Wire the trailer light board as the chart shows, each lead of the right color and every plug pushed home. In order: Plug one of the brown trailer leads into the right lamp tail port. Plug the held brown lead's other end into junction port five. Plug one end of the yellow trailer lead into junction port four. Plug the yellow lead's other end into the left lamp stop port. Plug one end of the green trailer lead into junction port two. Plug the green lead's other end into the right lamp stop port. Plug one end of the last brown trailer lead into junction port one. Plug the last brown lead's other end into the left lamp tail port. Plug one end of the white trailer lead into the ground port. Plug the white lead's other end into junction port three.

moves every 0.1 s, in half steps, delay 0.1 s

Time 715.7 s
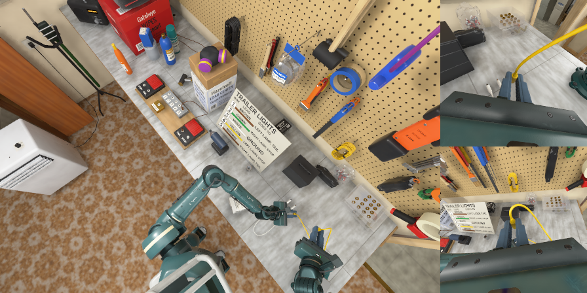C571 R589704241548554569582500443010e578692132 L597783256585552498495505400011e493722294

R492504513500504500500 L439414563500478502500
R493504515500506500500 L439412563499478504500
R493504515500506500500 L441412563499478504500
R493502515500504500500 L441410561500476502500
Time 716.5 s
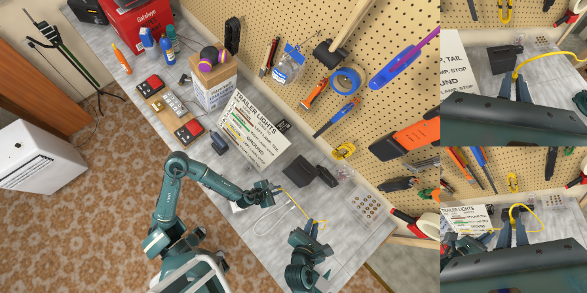C571 R586705248553554566578500438010e577687139 L570745282580554525528503404011e460692298

R493504515500504500500 L437406552498476500500
R494504513500504500500 L435406552498478498500
R494502513500504500500 L437408548498478498500
R496502512500504500500 L445420542498480498500e453504500
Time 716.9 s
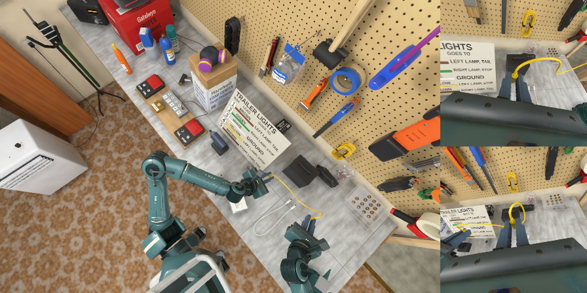C571 R585706251555554564576500435010e576686144 L556724294575554538544502410011e443687296

R496504510 L454434533500484500500
R499502508500502500500 L468452525500488500500
R499500504 L479466515500490498500
R498500502500502500500 L489484506
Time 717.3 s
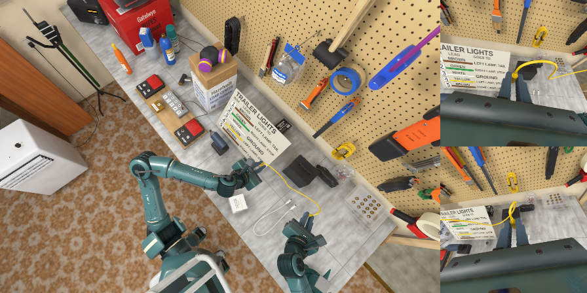C571 R584707253556554563575500434010e575684146 L546711301571554546554501416011e434687296

Re494494501 L497494504
hold
hold
hold
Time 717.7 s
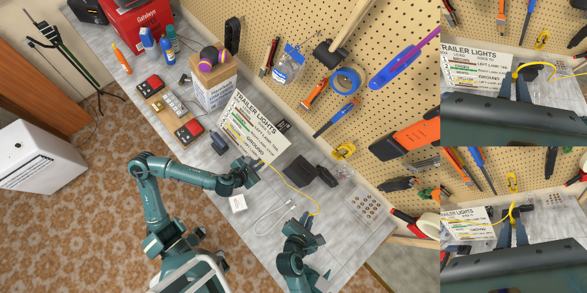C571 R584707253557554562574500433010e574684147 L544708303570553548556500417011e433687295

hold
B500502501
B500505501
B500507502
B501509502
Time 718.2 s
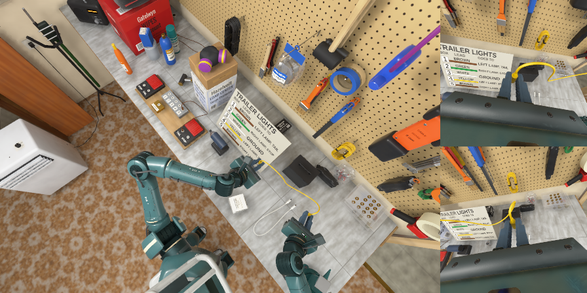C571 R583707254556554562574500433010e573684148 L543708303570553548557501418011e433687296

R500500500 B501511503
B500512504
B500514504
B501516504
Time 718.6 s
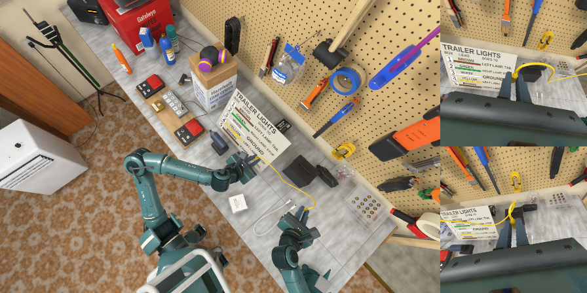C571 R580707259556554563575500434010e571684152 L540708308569553549557501418011e429687299

B501518505
B501520506
B501522506
B501524506
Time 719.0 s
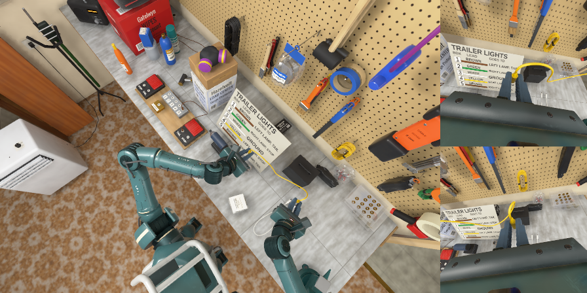C571 R574707266555554564576500435010e567684160 L533708315568553550559501419011e422687305

B501525507
B501527508
B501528508
B501530508
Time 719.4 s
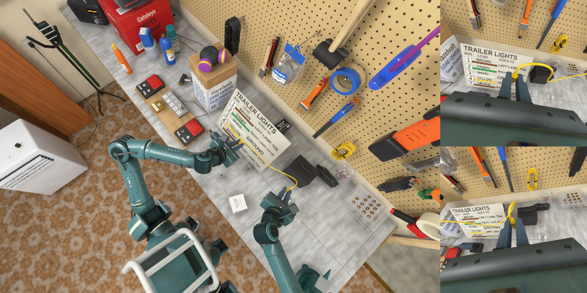C571 R565707277553554565577500436010e560684171 L523708325567553551560501420011e413687312

B501531508
B501532509
B501533510
B501534510
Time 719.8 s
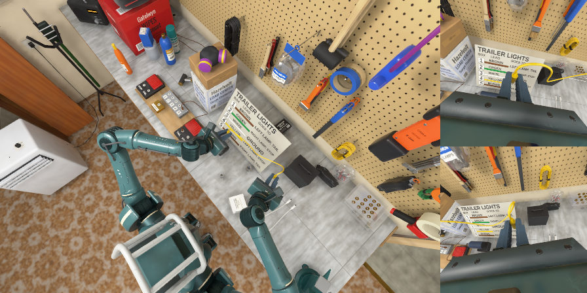C571 R554707290552554566579500438010e552684184 L511708337566553553562500422011e401687321

B501535510
B501537510
B501538510
B502538510
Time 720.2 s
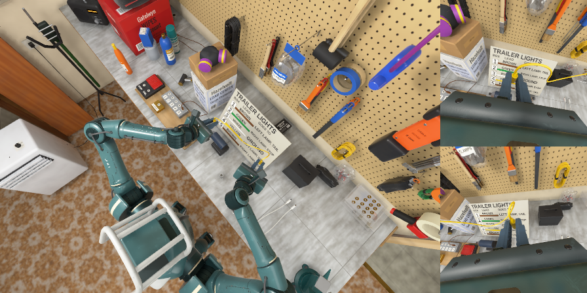C571 R543707303550554567580500441010e542684198 L498708348565553555564501424011e387687331

B502539511
B501539511
B501539511
B501540511
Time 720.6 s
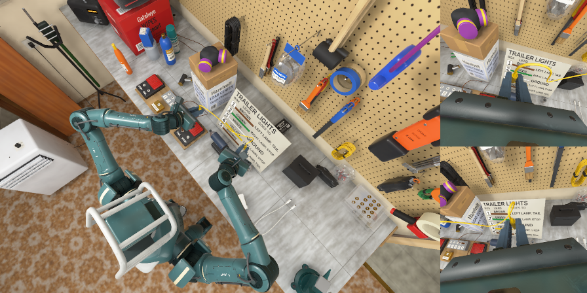C571 R526707321547554569583500444010e531684214 L480708364562553557567500426011e372687342

B501540511
B501540511
B502540511
B502540511
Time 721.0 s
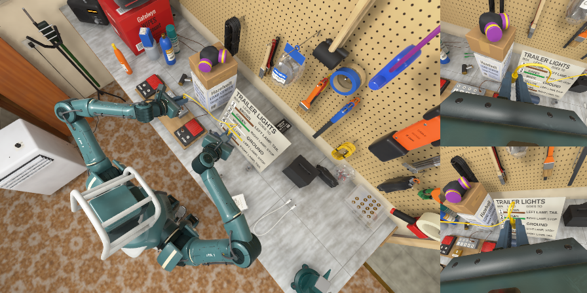C571 R510707336545554571584500446010e519684230 L463708378561553559570500428011e355687352

B501540511
B501540511
B501539511
B502539511
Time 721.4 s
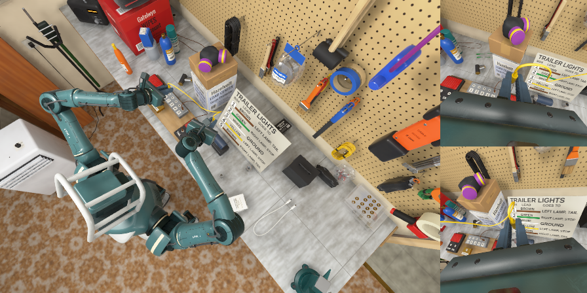C571 R494707351543554572586500449010e506684245 L445708391558553561572500431011e338687362

B502538511
B501537510
B501537510
B501536510
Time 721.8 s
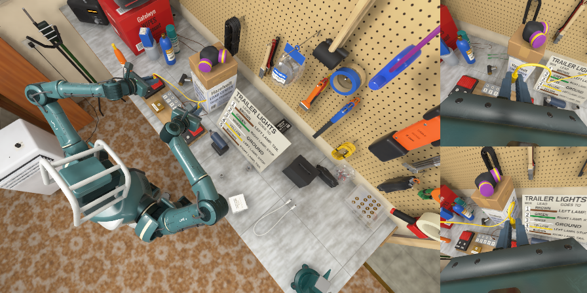C571 R480707363541554574588500452010e494684259 L430708402557553563574500433011e322687370

B501535510
B501534509
B501532509
B501531509
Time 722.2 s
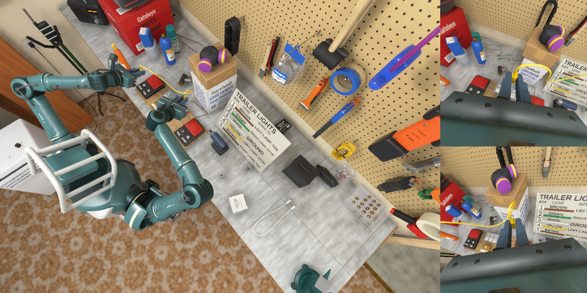C571 R463707377538554575589500455010e482684272 L412708414555553565576500435011e307687378

B501530509
B501529508
B501527507
B501525507
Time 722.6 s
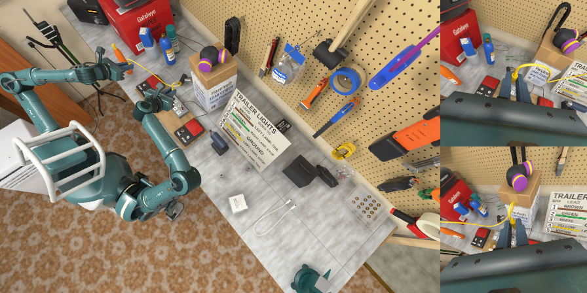C571 R449707387536554576590500457010e471684283 L397708423553553566578500437011e293687384

B501524507
B501522506
B501520505
B501519505
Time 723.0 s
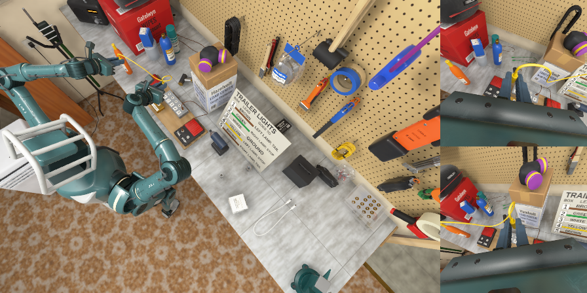C571 R439707395535554577591500459010e462684291 L386708430551553567579500439011e283687388

B501517505
B501515504
B500513504
B500511503
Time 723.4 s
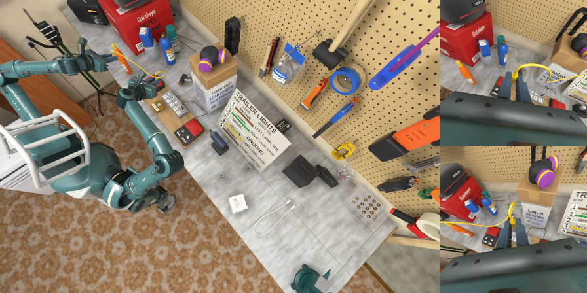C571 R431707401533554577592500460010e456684297 L377708435551553568580500440011e275687392

L500500498 B500509503
B501507502
B500504501
B500502500
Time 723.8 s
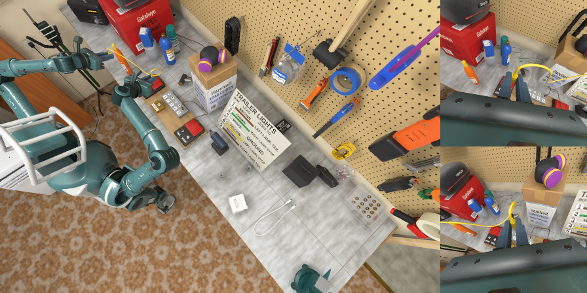C571 R427707403533554577592500461010e453684300 L373708437550553568581500441011e271687393

hold
hold
hold
hold
R512518512507504497500 L499506504
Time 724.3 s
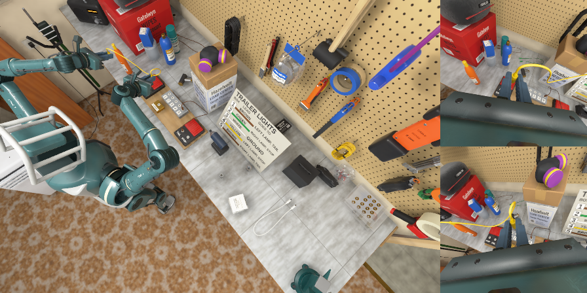C571 R426707404533554577592500461010e452684300 L373708437550553568581500441011e271687394

R526542527513508492500 L501512508
R540568543516514488500 L502522514
R550582555519518485500 L501528516
R549592559519522485500 L501530518
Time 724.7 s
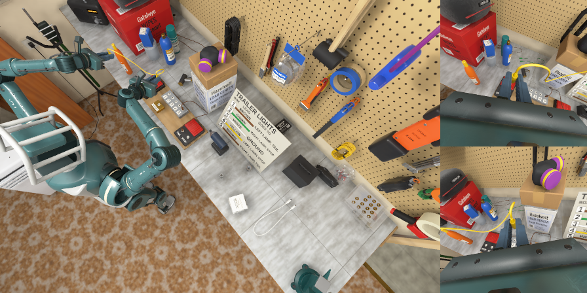C571 R432715409540546579590498455010e453686304 L373710439550553568581501441011e271688395

R545596558517524485500e487536581 L501532518
R537602557512528486500e474542595 L501534520
R527606555510530489500e462554605 L502536523
R512610551505536493500e447566611 L502538525
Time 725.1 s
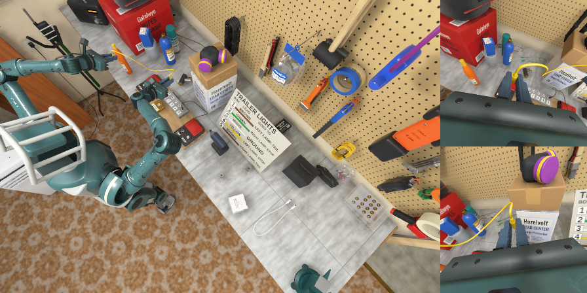C571 R441736421558531575580495440010e451695322 L373717443550553568581501441011e271691397

R495612542500542498500e431576610 L500542524
R477614531497548506500e420586602 L500542524
R463612518493550515500e412592591 L500540524
R452606506492550523500 L500536522500498500500
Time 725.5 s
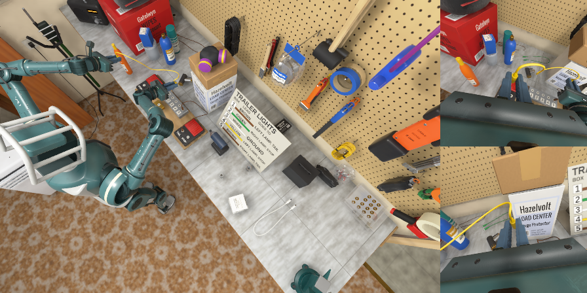C571 R441760431579528555558495419010e437711346 L373726448550553568581500441011e272694400

R450598498491548529500 L501534520
R461582494493540527500 L499530518
R471568493496532524500 L499524516
R487552494499522518500 L500520512e498520512
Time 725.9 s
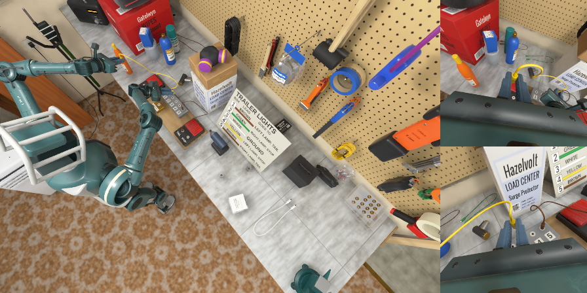C571 R431781432586546523527498404010e420730358 L373734453549554569581500442011e273697403

R496540497500512512500 L500516510e498522512
R500522500 L499510508e497514508
hold
R502500498500500500500
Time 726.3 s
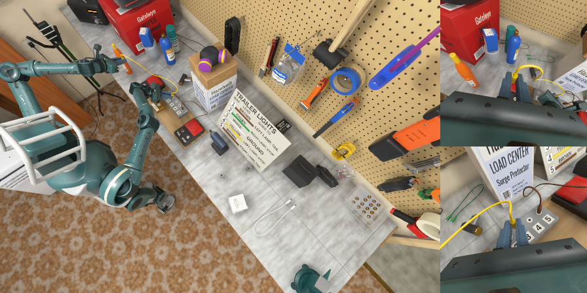C571 R429790431583554514516500401010e415737359 L373738456549554569581500442011e272701405

hold
R500500500
hold
R503498496
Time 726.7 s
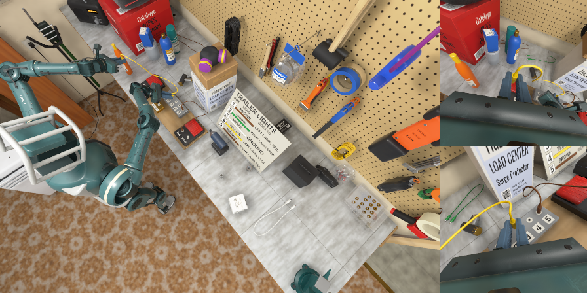C571 R429790431583554514517500401010e416736359 L373738456549554569581500442011e272701405

R512496488498502500500
R524500480
R531508471
R531516469
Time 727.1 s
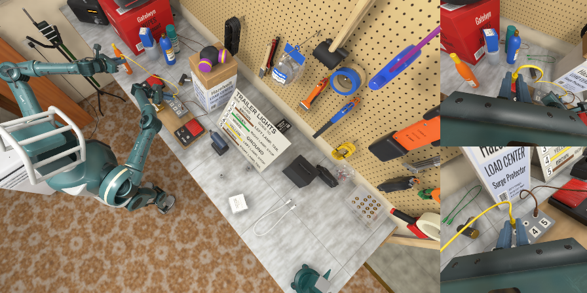C571 R433790427583554513516499401010e419735358 L373738456549554569581500442011e272701405

R527518474
R517518481502500500500
R510516489
R505512497
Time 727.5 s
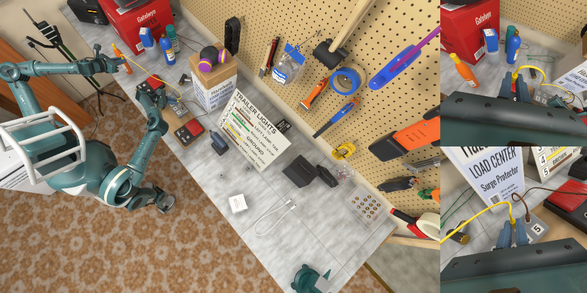C571 R438794422583554513516500401010e427735355 L373738456549554569581500442011e272701405

R502506498
hold
R500500500
hold
R500502500
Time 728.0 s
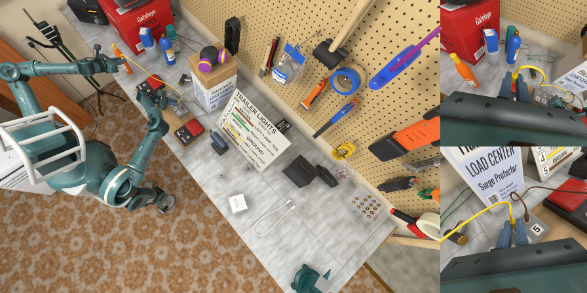C571 R438795422583554513516500401010e428735355 L373738456549554569581500442011e272701405

R500504500
R500506500
R500508500
R500510500
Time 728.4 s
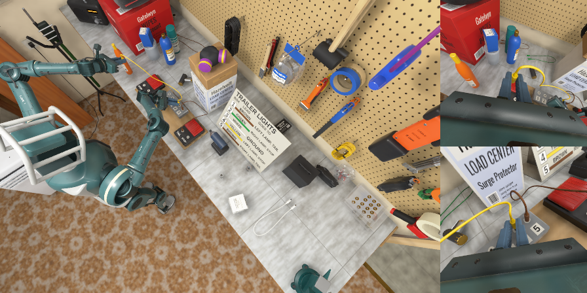C571 R438796422583554513516500401010e428736355 L373738456549554569581500442011e272701405

R500512500
R500512500
R500512498
R500514498
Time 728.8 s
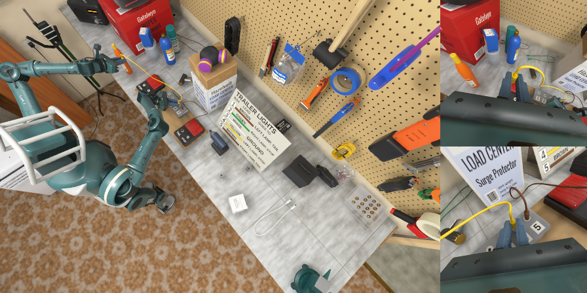C571 R438798422583554514516500401010e427737355 L373737456549554569581500442011e272701405

R500516498
R500520498
R500522498
R500520498
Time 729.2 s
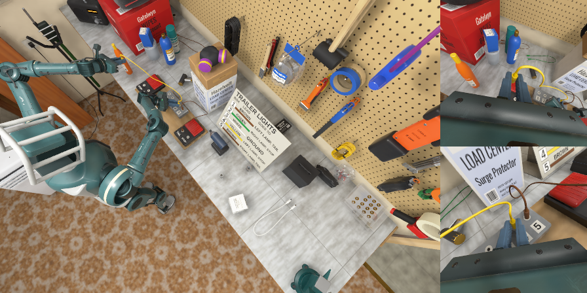C571 R438799422584553514516501401010e427738355 L373737456549553569581500442011e272701405

hold
hold
R500518498
R500520498
R502522498
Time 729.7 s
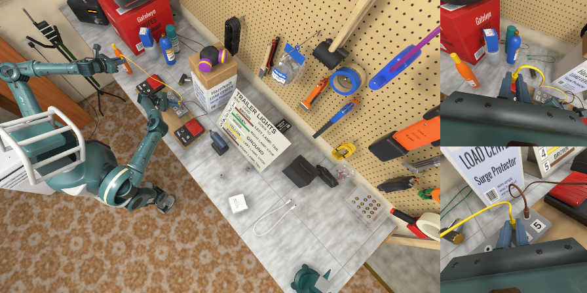C571 R438800422584553514516501401010e426739356 L373737456549553569581500442011e272701405

hold
hold
R500508500497500504500
R500498500500500502500
R500496500
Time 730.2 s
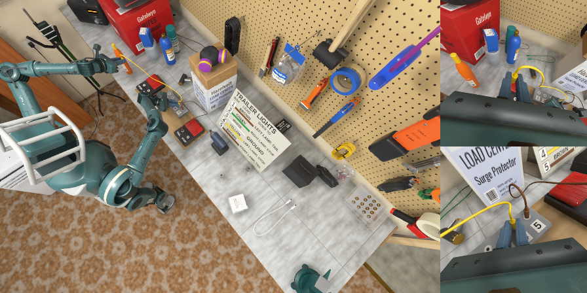C571 R438800422584552514516500401010e426739356 L373738456549554569581500442011e272701405

R500494500
hold
hold
R500500500500500500500
hold
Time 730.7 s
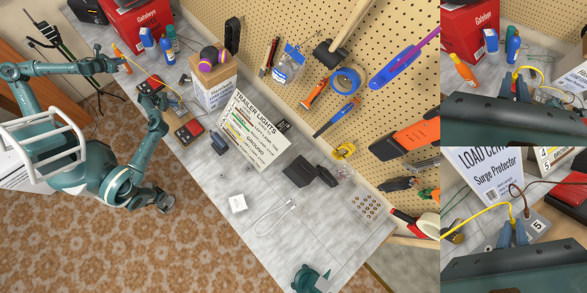C571 R438800422583553514516501401010e427739355 L373738456549554569581500442011e272701405

hold
hold
R500500500500500500515
R500500500500500500512
hold
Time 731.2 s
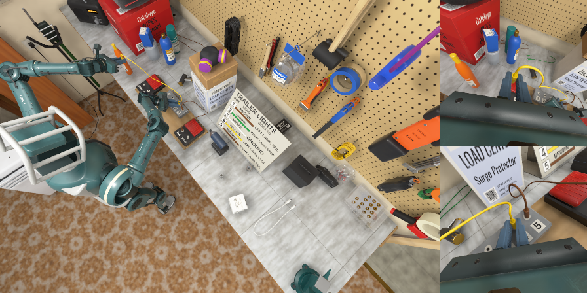C571 R438800422583554514516501401010e427739355 L373737456549554569581500442011e272701405

hold
R498500500
R484482499500496498500 L500502498
R466460498500490498500 L500506498
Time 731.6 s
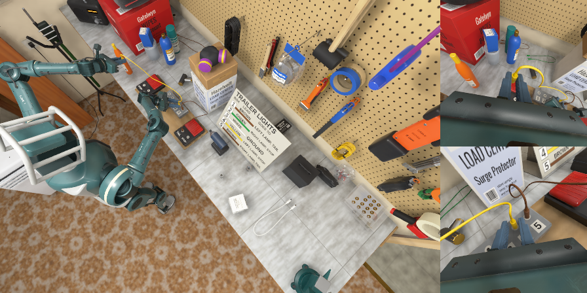C571 R438800422583553514516501401022e427739355 L373738456549554569581500442011e272701405

R452438498500478500500 L501514496
R445426499500464502500 L503522492500500502500
R459426493500454502500 L505532493
R476432486500450502500 L509544493500502502500
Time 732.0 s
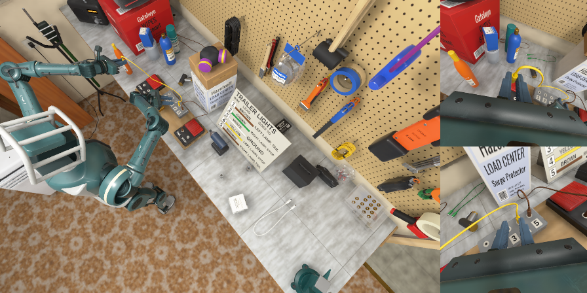C571 R430790422581553524528501404022e429729354 L373740455549554569581500442011e273702406

R497436471498448502500 L511558494
R513440458498448502500 L513572492
R527442446498450502500e592442398 L516584490
R539440433498452500500e594448374 L516596488
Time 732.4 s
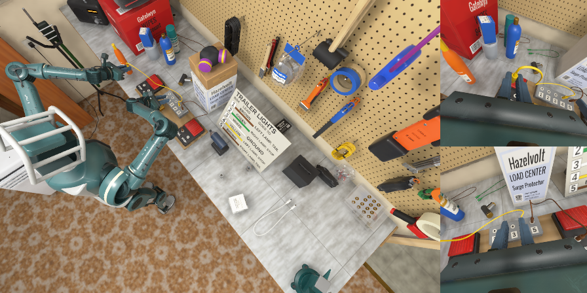C571 R427774416563555555566500424022e445714341 L376753454549555568581501441011e276706409

R545440426498454500500e591464353 L514602486500500498500
R545440426498456502500e579482341 L512600486
R538442431500460502500e560496344 L510592487501500496500
R528444438500462502500e540506355 L508580491
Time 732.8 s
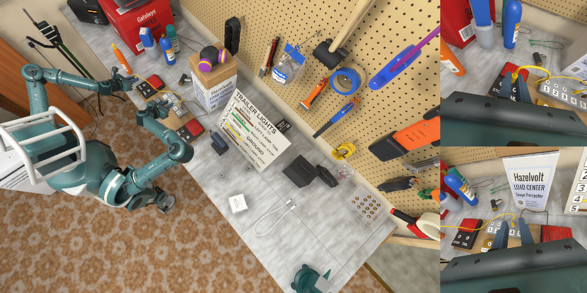C571 R435761401540557572588499452022e464706310 L379775451549555568581501441011e282717414

R518454452498468500500 L505562495
R509464467498476500500 L504542499
R505474481500484500500 L504528503
R502482486500488500500 L503518505
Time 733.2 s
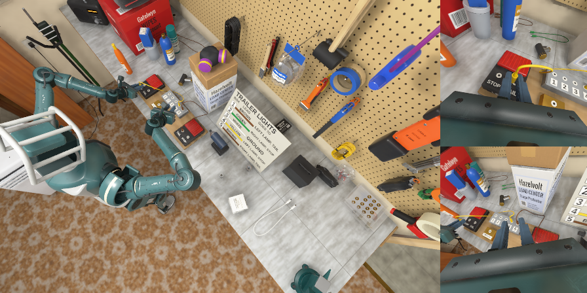C571 R440750390521558579597500474022e470708285 L380789450549554568581500442011e286725417

R501490492 L502508502
R500496498 L500502500
hold
hold
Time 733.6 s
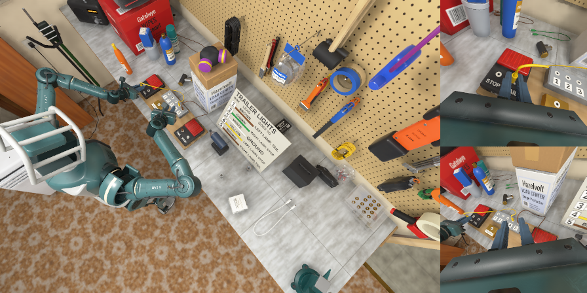C571 R440748388516558580598500480022e471709280 L381791450549554568581500442011e287727417

hold
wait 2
R502502500
hold
hold
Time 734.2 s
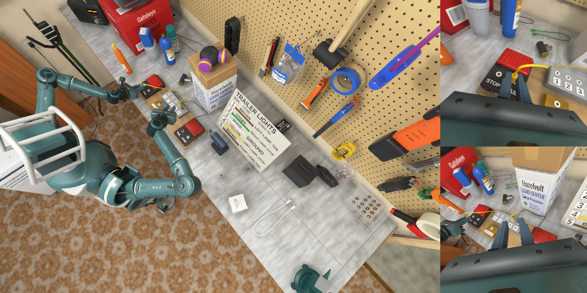C571 R440748388517558580598500480022e471709280 L381792450549554568581500442011e287727417

hold
L498504512500500498500
L494510523
L491516533
L490518539500498500500
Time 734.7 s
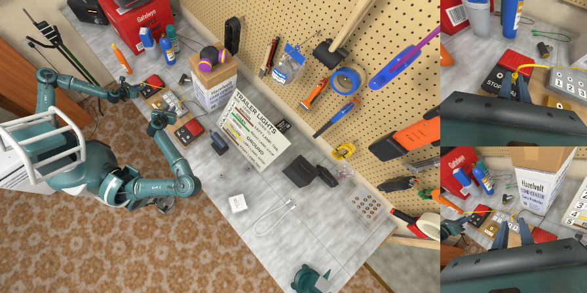C571 R440748388517558580598500480022e471710280 L380793453550553568581499442011e287728417

L490516539
L491514531502500500500e488522500
L495512519e488522500
L496512512
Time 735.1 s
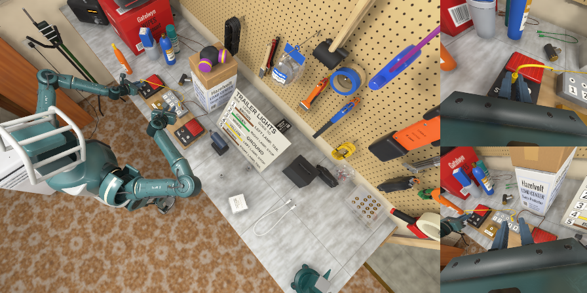C571 R440748388517558580598500479022e471709280 L378796460549553569582499442011e285731417

hold
hold
hold
hold
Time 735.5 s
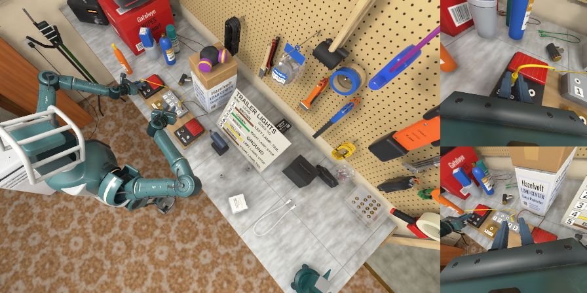C571 R440748388517558580598500480022e471709280 L378798462549553569582500442011e285733417

hold
L502502500
L502504500
L500508498
L500510500
L500512500
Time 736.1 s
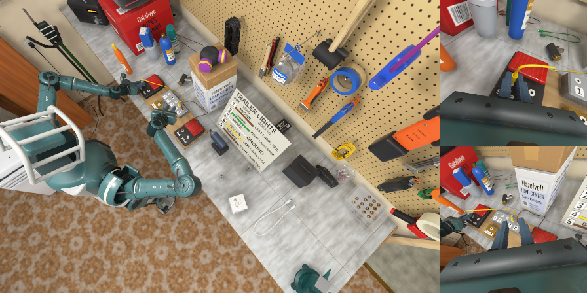C571 R440748388517558580598500480022e471709280 L378798462549553569582500442011e285733417

L500512500
L500510500
L500510500
L500514498
